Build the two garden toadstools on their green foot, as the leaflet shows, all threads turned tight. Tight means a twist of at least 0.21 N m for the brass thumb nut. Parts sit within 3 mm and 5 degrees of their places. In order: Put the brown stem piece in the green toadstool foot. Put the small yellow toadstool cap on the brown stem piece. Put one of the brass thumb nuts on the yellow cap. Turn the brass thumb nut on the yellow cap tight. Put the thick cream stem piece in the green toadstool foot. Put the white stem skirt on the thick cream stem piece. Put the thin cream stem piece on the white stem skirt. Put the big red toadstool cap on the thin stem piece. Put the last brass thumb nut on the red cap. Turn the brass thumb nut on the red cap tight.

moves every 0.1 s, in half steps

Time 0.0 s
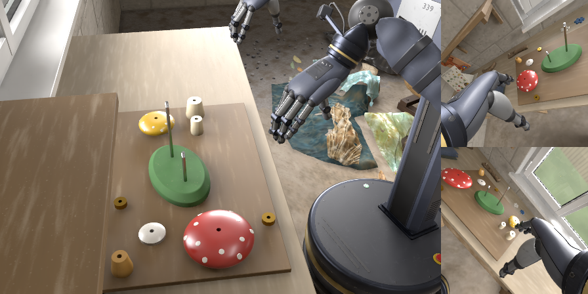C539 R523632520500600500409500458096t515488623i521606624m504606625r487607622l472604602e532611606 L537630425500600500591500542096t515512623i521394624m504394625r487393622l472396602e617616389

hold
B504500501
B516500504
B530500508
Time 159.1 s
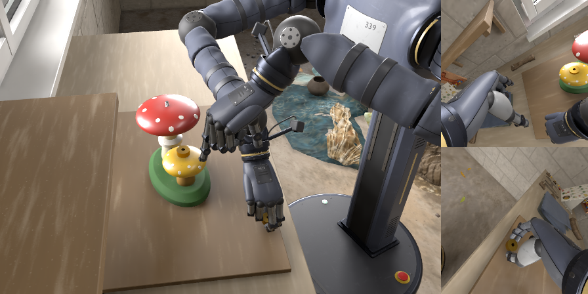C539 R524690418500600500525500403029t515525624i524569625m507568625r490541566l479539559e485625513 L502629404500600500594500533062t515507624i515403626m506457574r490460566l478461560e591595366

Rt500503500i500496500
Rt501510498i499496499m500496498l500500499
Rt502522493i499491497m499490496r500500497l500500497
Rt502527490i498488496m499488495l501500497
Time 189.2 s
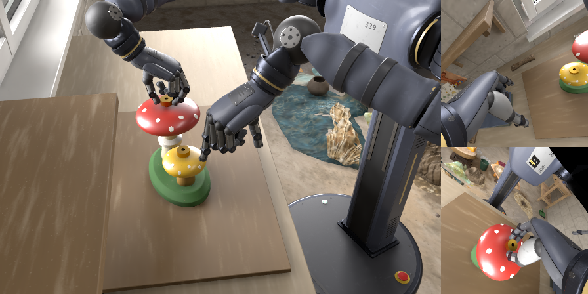C539 R468643466499600498600501504025t514526624i524567626m507566625r490540566l479539560e479598530 L502629404500600500594500533062t515507624i515403626m506457574r490460566l478461560e591595366

R498500501500538500500t503521493i498490496m499491496r500500497l501500497
R498500501500562500500t504527490i498486495m499488494e496500561
R500500503500584500500t503523492i498488496m499490495r500500497l501501497
R501498502499600498500i498486496m500489496r500500497e505492603
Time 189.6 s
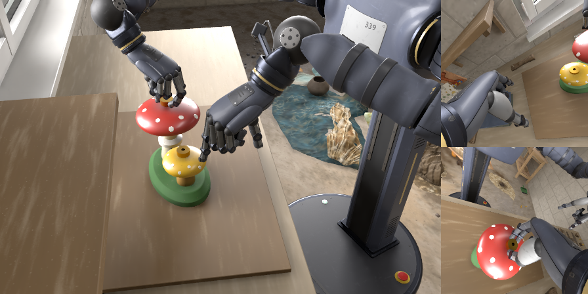C539 R467644466499600499589501454021t514529623i524566625m506565624r490540562l479540556e478598542 L502629404500600500594500533062t515507624i515403626m506457574r490460566l478461560e591595366

R501498502499608498500t504522493m500490497r500500497l500500498
R501500502499608498500t504520494i498487497m500491497r500500497l500500498
R501500502497602500500t504518494i498489497m500492497l500500498e522474586
R503498500497594500500t504515496i499491498m500494498r500501497l500501498e524460566
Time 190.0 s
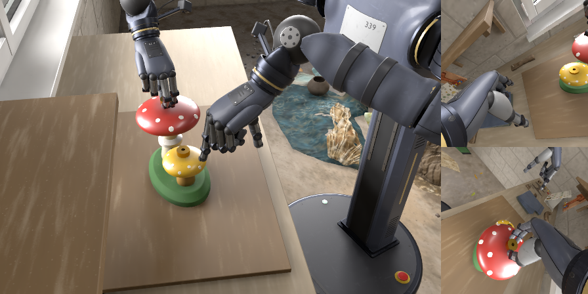C539 R467644467499600499530500405022t514529624i524566625m506565624r490540559l479540554e481595562 L502629404500600500594500533062t515507624i515403626m506457574r490460566l478461560e591595366

R502498499497586500500t504513497i499492498m500495498l500501498e523452543
R502500499497580500500t504511497i499493498l500501498
R502500499497574500500t504510498m500496499r499501499
R502498499499572498500t503508498i499495498m500498499l500501499e514450498
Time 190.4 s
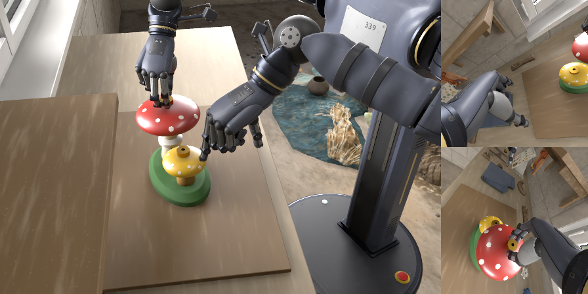C539 R467644467499600498472498404023t514527624i524565625m506565625r490541557l478541551e485585569 L502629404500600500594500533062t515507624i515403626m506457574r490460566l478461560e591595366

R502500499499572498500t503511497i499494498m500497499r500502499e507464486
R502500499500572500500e494496484
R502498499500578500500t504515496i498492498m500494498e484518469
R500500497500590500500t504518495i498490497m500493497
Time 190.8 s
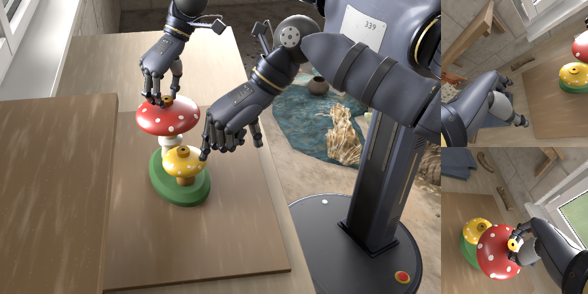C539 R468644467500600498424499435022t514528624i524566625m506564625r490543556l478542551e485583565 L502629404500600500594500533062t515507624i515403626m506457574r490460566l478461560e591595366

R500500497500602500500
R502498496500606500500t504519495m500493498e492472403
R499498496500602500500
R499498496502590499500e503476409
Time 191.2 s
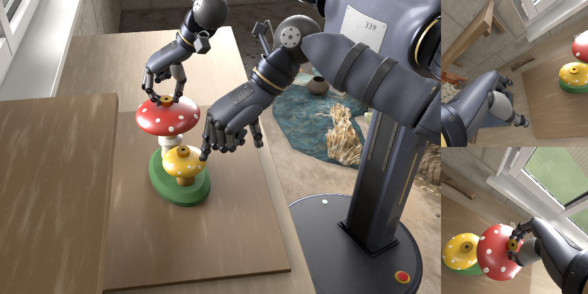C539 R468644467500600498400500505022t514528624i524565625m506564625r490543556l478542551e483579547 L502629404500600500594500533062t515507624i515403626m506457574r490460566l478461560e591595366

R500498497502564499500t503511498i499495499m500496499
R500498497501530502500t501501500i500499500m500500499e505486465
R499498498501492502500t500499500i500501500m500501500
R499500498501454502500t501498500i500503500m500503500
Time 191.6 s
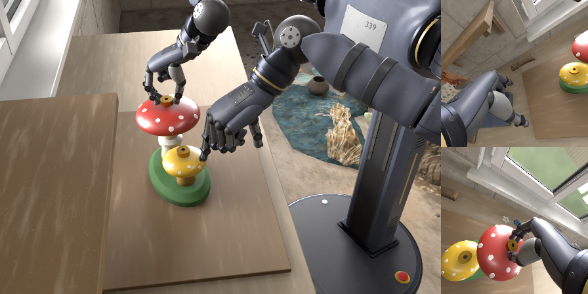C539 R468644466499600498402500521025t513526624i524566625m506566625r490543556l478542551e483576540 L502629404500600500594500533062t515507624i515403626m506457574r490460566l478461560e591595366

R499500498501424502500t501497500i500504500m500503500
R500500500501404502500i500503500m500503500e503514591
R500500503501398502500
R500498503501400502500m500502500r500499502l500499501e509526586
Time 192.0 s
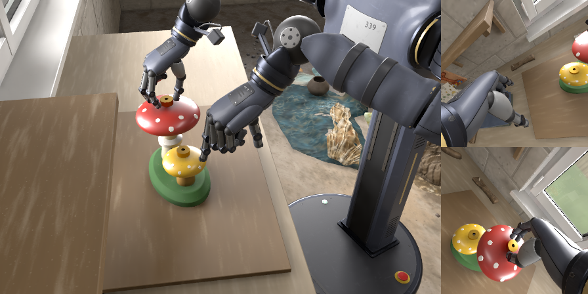C539 R468644466499600499414499448031t514523624i524570625m506569625r490543556l478542551e484579557 L502629404500600500594500533062t515507624i515403626m506457574r490460566l478461560e591595366

R500500500500404500500t501499500i500501500r500497503l500500503e511520566
R500500500498414501500r500498506l501498505
R500500500498424501500i500501500m500501500l500499503
R498500501500428500500r500500503l501498503
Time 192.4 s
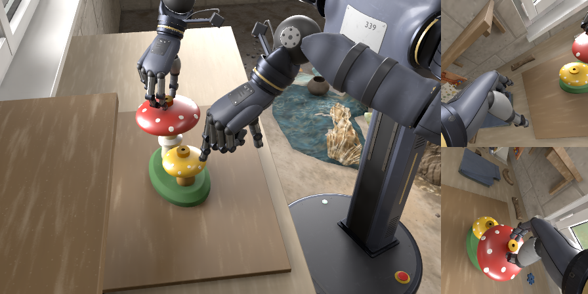C539 R468644466499600499461499408033t515522624i524571625m506571625r490540562l478540556e485584568 L502629404500600500594500533062t515507624i515403626m506457574r490460566l478461560e591595366

R498500501500428500500r500500502l501498503e495520504
R500500500500428503500r500500502l501499503
R499500498500426503500r500500502
R500500500501418502500r500500502
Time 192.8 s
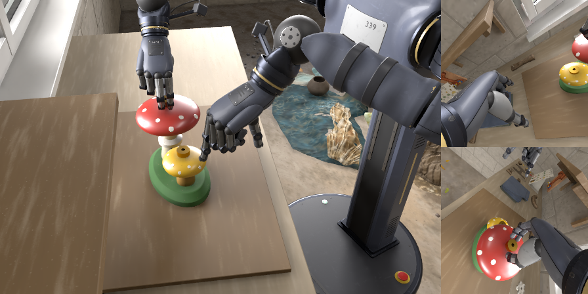C539 R468644466499600499515499401034t515522624i524571625m506571625r491540564l479539559e483591567 L502629404500600500594500533062t515507624i515403626m506457574r490460566l478461560e591595366

R500500500501410502500l500500501e480532451
R500502500501402502500
R502500499501394502500e480520410
R502500499501390502500
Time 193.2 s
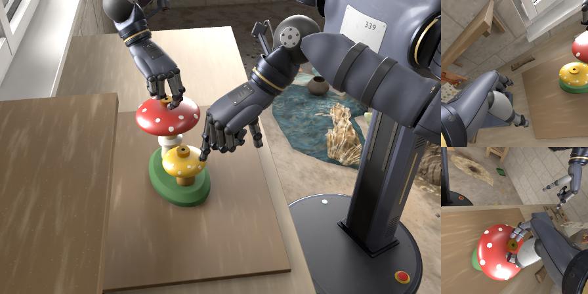C539 R468644466499600498579500439034t515522624i524571625m506571625r491540565l479539559e479597553 L502629404500600500594500533062t515507624i515403626m506457574r490460566l478461560e591595366

R500500500501390502500e493504391
R500500500501400502500
R500498500501414502500t500502500i500499500m501499500
R500500500503446503500t500505500i500496500m501496500
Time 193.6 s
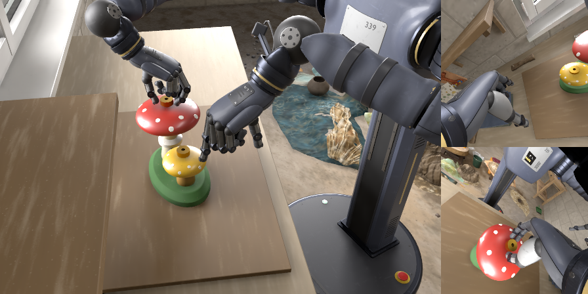C539 R468643466500600498600500503032t515523624i524570625m506570625r491540565l479539559e478598532 L502629404500600500594500533062t515507624i515403626m506457574r490460566l478461560e591595366

R500502500i500496500
Rt500504500i500496500m500496500
Rt501505499i500499500m499499500
Rt502517495i499493498m499494498r500501498l500501498
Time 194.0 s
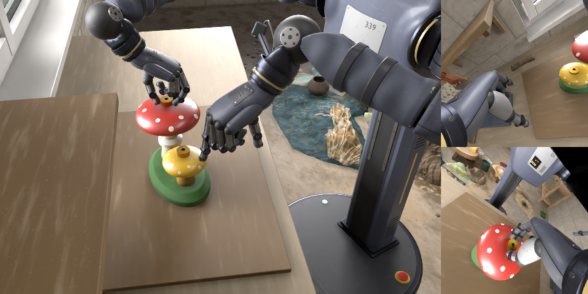C539 R468644466499600499600501507025t515527624i524567625m506567625r491540565l479539559e479598530 L502629404500600500594500533062t515507624i515403626m506457574r490460566l478461560e591595366

Rt503528490i498488496m499489495r500500497l501500497
Rt503524491l501500497
R501498502500504500500t503524492i498488497m500489496r499500497l501500497
R501498502500512500500t503522493m500490497r499500497e499494511
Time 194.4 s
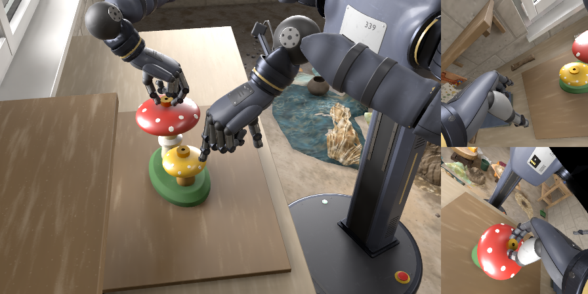C539 R468644466499600499600501504021t514529624i524566625m506565624r490540561l479539555e479598530 L502629404500600500594500533062t515507624i515403626m506457574r490460566l478461560e591595366

R503500500499532498500t503521493i499489497m500491497r500500497l500500498
R500500500499558498500t503519494i499491497m500492497r500501497l500500498
R500500500499582498500t502516496i499493498m500494498l500501498e498500582
R501500502500598500500t501512497i498494499m500496499r500501498l500501498
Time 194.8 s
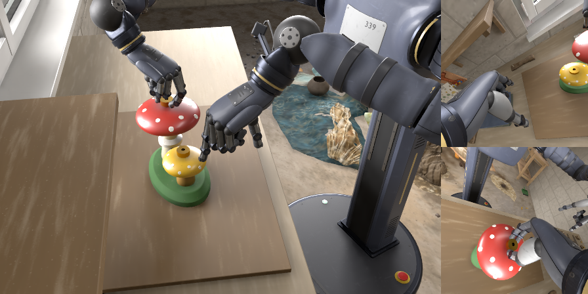C539 R468644466499600499590500457022t514529624i524566625m506565625r490541558l479540553e478598541 L502629404500600500594500533062t515507624i515403626m506457574r490460566l478461560e591595366

R501500502499604498500t501511497i499495499r500501498e509488602
R500500500499606498500t502510498m500497499l500501499
R500500500497602500500t502509498i499496499r500501499l500501499
R502500499497596500500t502508498r499501499l500501499e522464565
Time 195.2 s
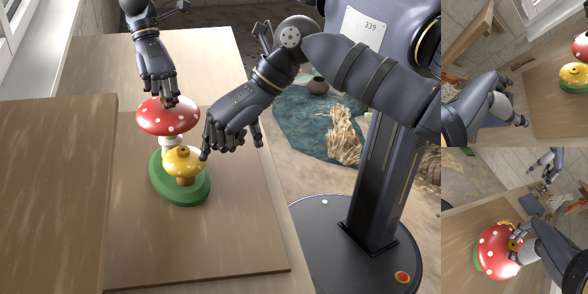C539 R468644467499600499534500406023t514528624i524566625m506566625r490542557l478541551e481595562 L502629404500600500594500533062t515507624i515403626m506457574r490460566l478461560e591595366

R500500497497588497500r499501499e523448543
R499500498497580497500
R499498498499572498500t502511498i499495499
R500500497499570498500t502512497i499494498m500495498r500501500
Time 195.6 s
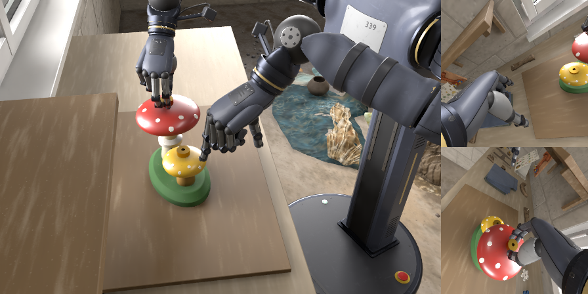C539 R468644467499600499476499403023t514528624i524566625m506566625r490543556l478542551e485584569 L502629404500600500594500533062t515507624i515403626m506457574r490460566l478461560e591595366

R500500497499570498500e508466491
R499500498500570500500i499495499m500496499e497494487
R499500498500574500500e486520480
R499500498499588498500e480524457
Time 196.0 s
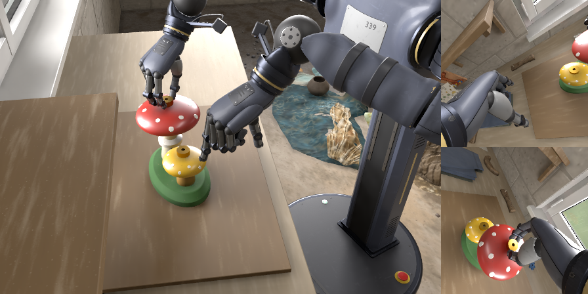C539 R468644467500600498429499430023t513528624i524566625m506566625r490543556l478542551e485582566 L502629404500600500594500533062t515507624i515403626m506457574r490460566l478461560e591595366

R499500498499602498500
R497500497502608499500
R497500497502608499500t503510497e492474397
R499500498502596499500t503510498i499496499m500497499
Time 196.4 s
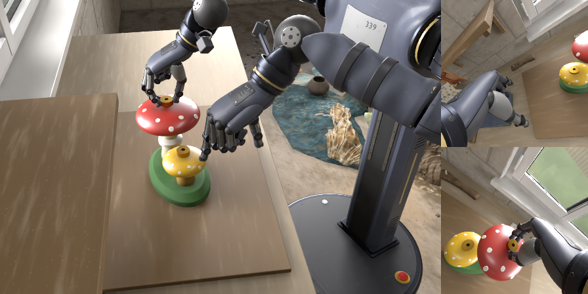C539 R468644466499600498400499500023t513528624i523565625m506565625r490543556l478542551e482580549 L502629404500600500594500533062t515507624i515403626m506457574r490460566l478461560e591595366

R497500500502576499500t502507499i500497499m500498499e505478425
R497500500502540499500t501502500i500499500m500499500
R500498500500504500500t501500500i500501500m500501500
R500500500500466500500t501499500i500503500m500503500
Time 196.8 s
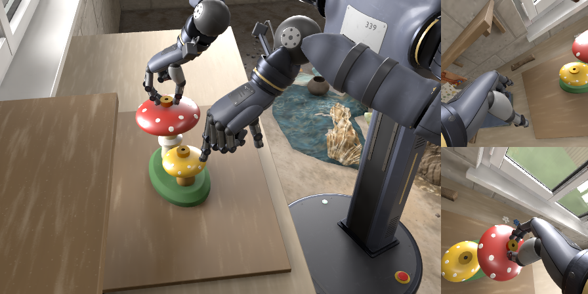C539 R468644466499600498402499519026t513526625i524566625m506567625r490543556l478542551e483577540 L502629404500600500594500533062t515507624i515403626m506457574r490460566l478461560e591595366

R498500501503434500500t501497500i500504500m500504500
R498500501503410500500t500497500i500505500m500504500e502512584
R501500502501398502500i500503500
R501500502500398500500
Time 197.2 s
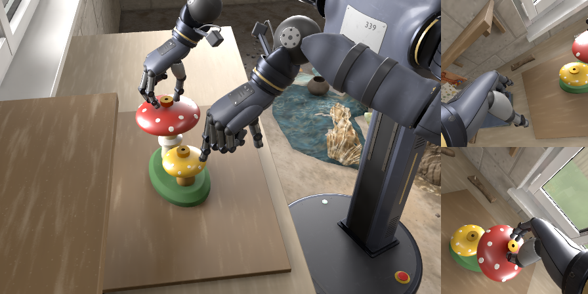C539 R468644466499600499412499453033t513523625i524571625m506571625r490543556l478542551e483580556 L502629404500600500594500533062t515507624i515403626m506457574r490460566l478461560e591595366

R501500502500402500500t500499500r500500503l500499501e512520574
R498500501498412501500t501499500r500498506l501498505
R500498500498420501500r500499504l500499504
R500500500500424500500t501500500r500498505l500499503
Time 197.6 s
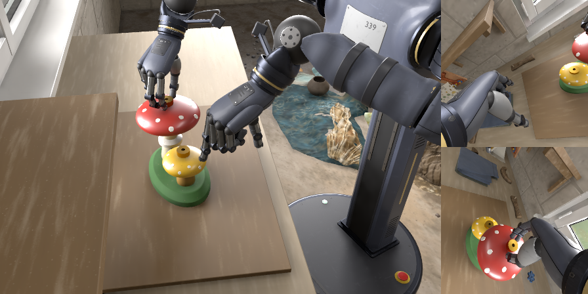C539 R468644466499600499458499409034t514522625i524571625m506571625r490542561l478540555e485585568 L502629404500600500594500533062t515507624i515403626m506457574r490460566l478461560e591595366

R497500500500426500500l500500502e498518507
R497500500498426501500r500498503
R500500500500426503500r500500502l501500502
R500502500501418502500r500500502e483534470
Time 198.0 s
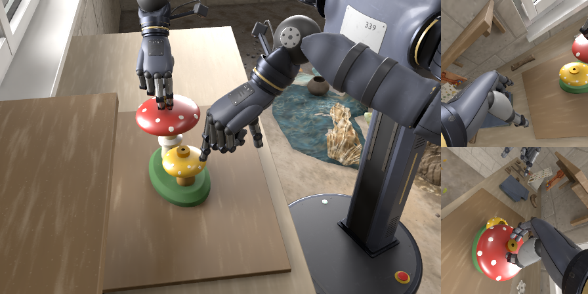C539 R468644466499600499513499401034t514522625i524571625m506571625r490540565l478539557e483591568 L502629404500600500594500533062t515507624i515403626m506457574r490460566l478461560e591595366

R500500500501410502500l500500502
R500500500501402502500l500500502
R502500499501394502500e481520414
R502500499501390502500
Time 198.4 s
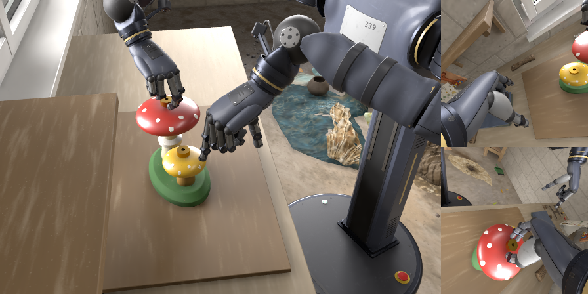C539 R468644466499600498578500437034t514522625i524571625m506571625r490540566l478539559e479597554 L502629404500600500594500533062t515507624i515403626m506457574r490460566l478461560e591595366

R500500500501390502500e492504390
R500500500501400502500
R500500500503412503500t501502500i500499500
R500502500503442503500t501506500i500495500m500495500
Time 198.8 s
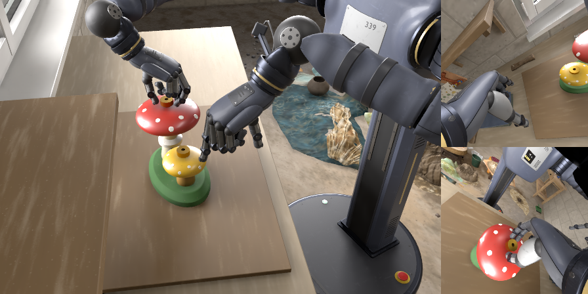C539 R468644466500600498600500502032t515523625i524570625m506571625r490540566l478539559e478599533 L502629404500600500594500533062t515507624i515403626m506457574r490460566l478461560e591595366

hold
R500500503501500502500t500504500i500495500m500495500
R500500503501510502500t500507498i500498499m500499499e501492510
R500500500500530500500t502517495i499493498m500494498r500500497l501500498
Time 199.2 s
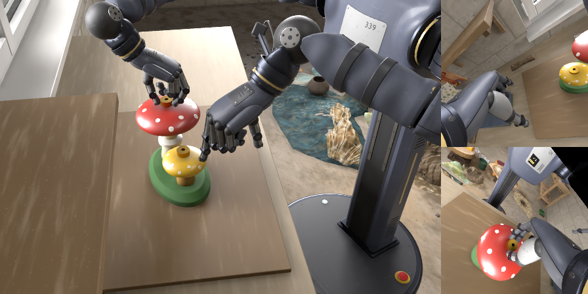C539 R468644466499600499600501501025t514527624i524566625m506566625r490540566l478539559e479598531 L502629404500600500594500533062t515507624i515403626m506457574r490460566l478461560e591595366

R500500500500556500500t503524492i498490497m500491496
R501500502499580498500t503521493r500500497l501500497e497498581
R501498502497596500500t503521493i498489497m500491497r500500497
R501498502499604498500t503520494m500492497r500500497l501500498
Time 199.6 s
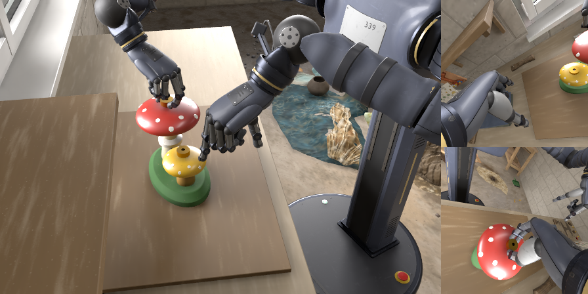C539 R467644466499600499581500442022t514529624i523566625m506565624r490540562l479539556e478598546 L502629404500600500594500533062t515507624i515403626m506457574r490460566l478461560e591595366

R500498500499608498500r500500497l500500498e515486599
R502498499497604500500t504518495i499490498m500493498r500500497l500500498
R502498499497596500500t504517495i499491498l500500498e524462569
R502498499499588498500t503515496i499492498m500495498r500501497l500501498
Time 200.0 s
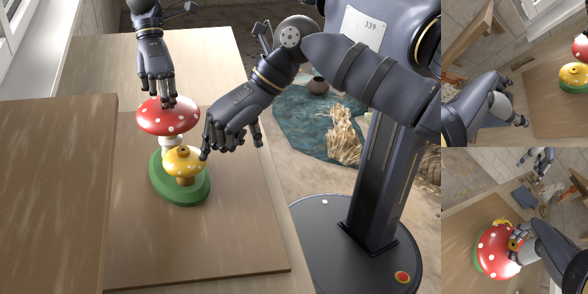C539 R468644467499600499519499402022t514528624i524566625m506565625r490540559l479540553e482593565 L502629404500600500594500533062t515507624i515403626m506457574r490460566l478461560e591595366

R502498499499580498500t503513497i499494498m500496498l500501498e521448529
R500498497497574500500t503511497i499495498
R500498497499572498500t504510498m500497499r500501499l500501499
R500498497499572498500t504511497e506472492
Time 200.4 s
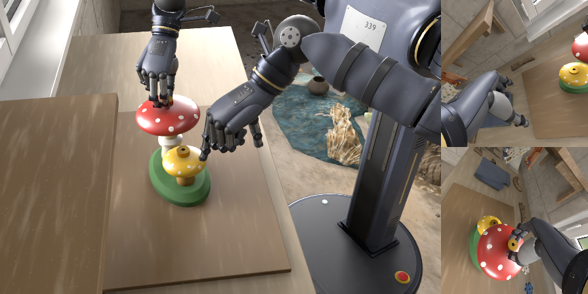C539 R468644467500600499464499407023t514528624i524566625m506565625r490541557l478541552e486582568 L502629404500600500594500533062t515507624i515403626m506457574r490460566l478461560e591595366

R500500497499572498500t504513497i499494499m500496499r500502499l500501499e494502487
R500498497500578500500t504515496i499493498m500495498e484524477
R500498497500592500500e479520453
R499500496499604498500t504514496i498493498
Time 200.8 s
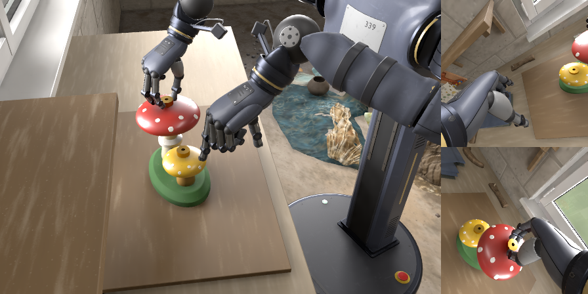C539 R468644467500600498416499446022t514528624i524565625m506565625r490543556l478542551e483585563 L502629404500600500594500533062t515507624i515403626m506457574r490460566l478461560e591595366

R499498496500608497500
R497498497502606499500e492478397
R499498498502594499500e502470405
R499498498501572502500t504510498i499496499m500497499
